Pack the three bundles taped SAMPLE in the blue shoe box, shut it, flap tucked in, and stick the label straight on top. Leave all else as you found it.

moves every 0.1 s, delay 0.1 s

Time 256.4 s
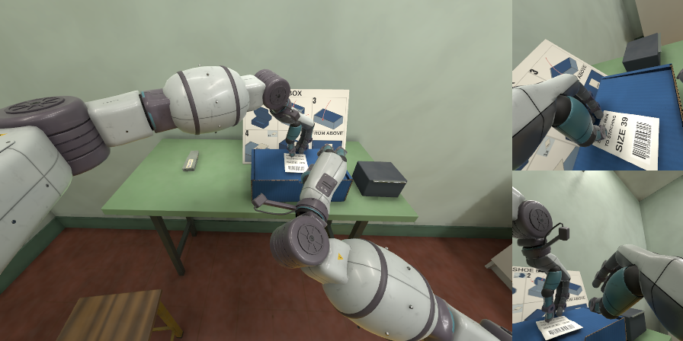C537 R550576359518539590559422522022t522537653i530579654m505579654e621625268 L543590401500600504419502442017t524462654i530424655m506425655e422540328 E502537

R543488497e539480479 L497495498t497499500
R546490499e541478475 L497494489t498499500i500501500
R546491499e541475473 L498496481t500499500i500502499
R546494501e540474472 L498503479
R545496505e537472472 L498507483
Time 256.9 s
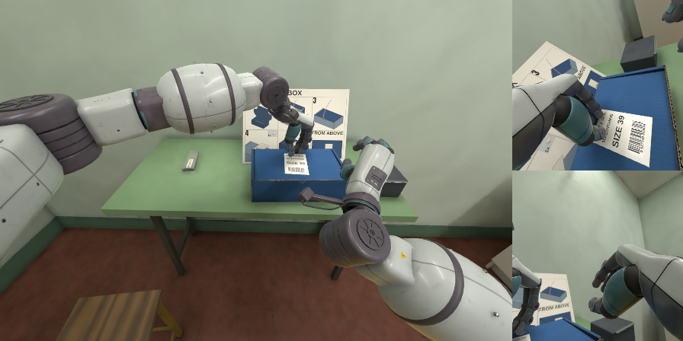C537 R573570358518539590559422522022t522537653i530579654m505579654e641614257 L542589396500600504419503442016t521460654i530424655m506425655e419539327 E502537

R544497508e533472473 L499511489
R538498508e527475477 L499510489
R529499506e519481483 L499507482
R518501504e511489490 L498507476
R508500503e504495496 L498507474t503504501
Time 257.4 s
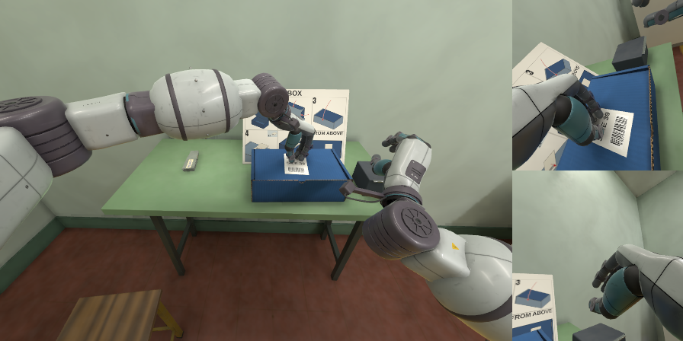C537 R591569362518539590559422522022t522537653i530579654m505579654e657601244 L541591388500600505419503442012t519457653i530424654m506425655e415539325 E502537

L498507475t503504501
L498507477t503505501
L499507483
L500506491t504506502
Lt503506502
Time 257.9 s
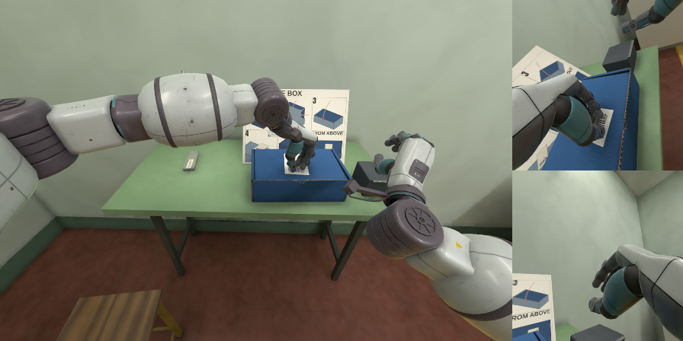C537 R593569362519539590559422522022t522537653i530579654m505579654e658600243 L541591378500600505419503442013t521458652i530424654m506425655e410539323 E502537

Lt503506502
hold
Lt503507502
R500500500 Li500500501
Lt504508502
R500500499
Lt502507501
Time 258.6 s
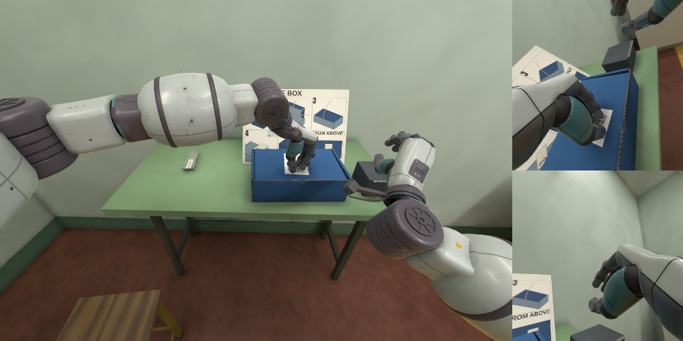C537 R592569362519539590559422522022t522537653i530579654m505579654e658600243 L541591377500600504419503442014t522459653i530425655m506425655e410539323 E502537

hold
Lt500504500
L499505499i500499500
L498495498t499502500e500493500
L496483498t499500500e498487499
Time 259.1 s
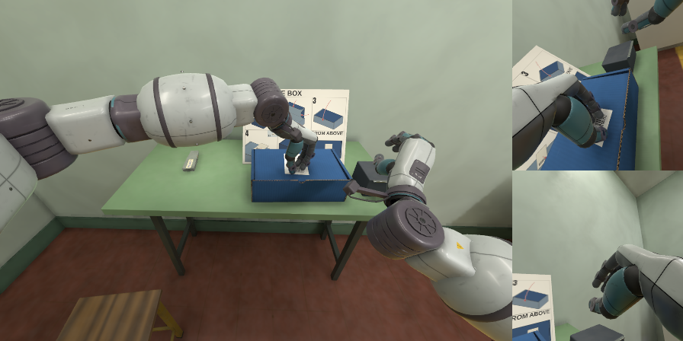C537 R592569362519539590559422522022t522537653i530579654m505579654e658600243 L540591377501600504419503442020t523464654i530424655m506425655e410539323 E502537

L489471500499499500500t498497500e492483496
R500499500 L480467502498497500500t498496500
L468470506497495500500t499496500
L460474508497494500500
L453476510498493500500e470488484
